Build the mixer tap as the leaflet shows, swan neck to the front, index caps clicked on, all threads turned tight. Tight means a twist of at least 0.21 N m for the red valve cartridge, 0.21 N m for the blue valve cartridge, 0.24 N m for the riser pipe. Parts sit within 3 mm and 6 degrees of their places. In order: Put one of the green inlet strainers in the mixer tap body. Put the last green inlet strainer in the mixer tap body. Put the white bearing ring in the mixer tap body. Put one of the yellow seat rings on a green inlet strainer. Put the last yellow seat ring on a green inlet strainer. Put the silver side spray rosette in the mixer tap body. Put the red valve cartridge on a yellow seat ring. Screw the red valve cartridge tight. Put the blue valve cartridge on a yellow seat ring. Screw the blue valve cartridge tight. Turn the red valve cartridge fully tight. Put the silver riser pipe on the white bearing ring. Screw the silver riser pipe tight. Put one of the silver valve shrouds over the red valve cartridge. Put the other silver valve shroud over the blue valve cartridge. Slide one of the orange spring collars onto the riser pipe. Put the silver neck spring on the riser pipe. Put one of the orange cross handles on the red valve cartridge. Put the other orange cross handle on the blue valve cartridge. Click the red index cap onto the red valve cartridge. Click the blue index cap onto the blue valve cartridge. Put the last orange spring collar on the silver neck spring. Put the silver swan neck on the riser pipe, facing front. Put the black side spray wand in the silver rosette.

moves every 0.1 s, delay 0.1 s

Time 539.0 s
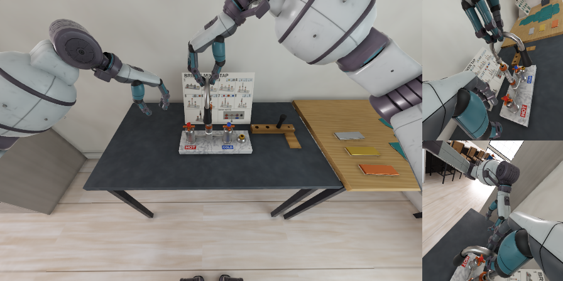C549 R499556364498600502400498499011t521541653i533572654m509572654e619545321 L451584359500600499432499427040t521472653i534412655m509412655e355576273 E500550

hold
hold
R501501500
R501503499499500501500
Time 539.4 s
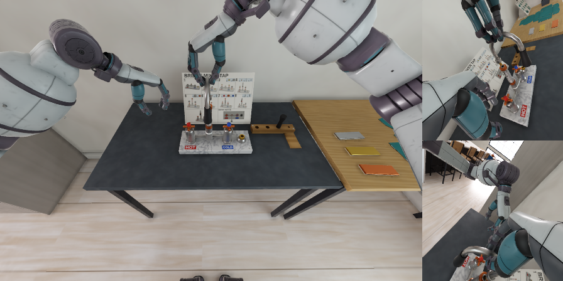C549 R499556364498600502400498499011t521541653i533572655m509572654e619545321 L451584359500600499432499427040t521472653i534412655m509412655e355576273 E500550

R500505499
R500505500
R500505501
R500504500
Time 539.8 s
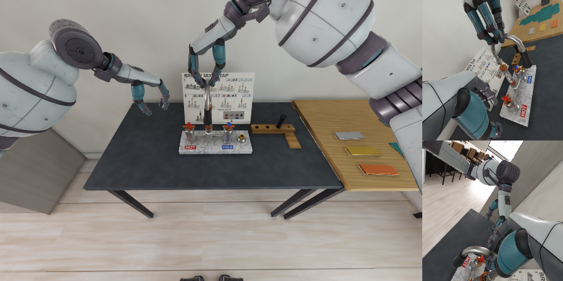C549 R499558364497600501400497499011t521541653i533572655m509572654e619547320 L451584359500600499432499427040t521472653i534412655m509412655e355576273 E500550

hold
hold
hold
R500500500
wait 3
R500501500
R500504500
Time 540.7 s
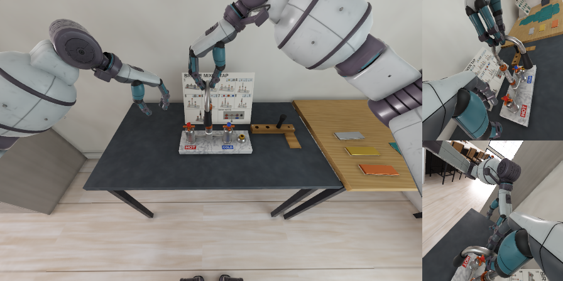C549 R499559364497600501400497499011t521541653i533572655m509572654e619548320 L451584359500600499432499427040t521472653i534412655m509412655e355576273 E500550

R500507500
R500508500
R500507500
R500505499
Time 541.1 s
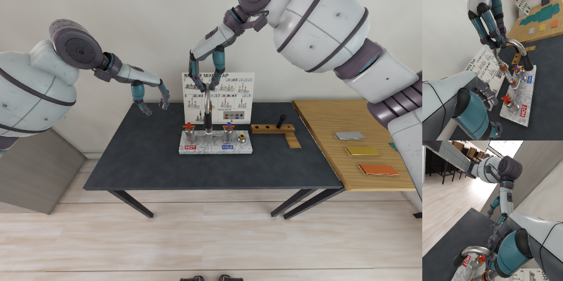C549 R499562364497600501400497499011t521541653i533572655m509572654e620549320 L451584359500600499432499427040t521472653i534412655m509412655e355576273 E500550

hold
hold
hold
R500500500t500507498i500496499m499495498
